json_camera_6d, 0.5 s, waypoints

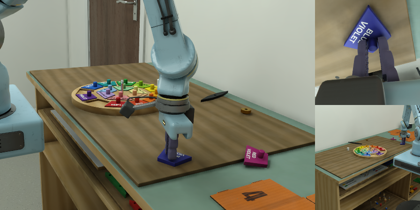R 26 92 794, -4 95 31, 22 31 -92, 15. Base. Camera 1126, 4 -95 -31
{"arm": {"position": [0.026, 0.092, 0.794], "rotation": [0.974, -0.029, 0.226, 0.223, 0.311, -0.924], "gripper": 0.015}, "base": [0.000, 0.000, 0.000]}

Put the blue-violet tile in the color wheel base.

{"arm": {"position": [0.027, 0.083, 0.791], "rotation": [0.972, -0.033, 0.231, 0.230, 0.310, -0.923], "gripper": 0.000}, "base": [0.000, 0.000, 0.000]}
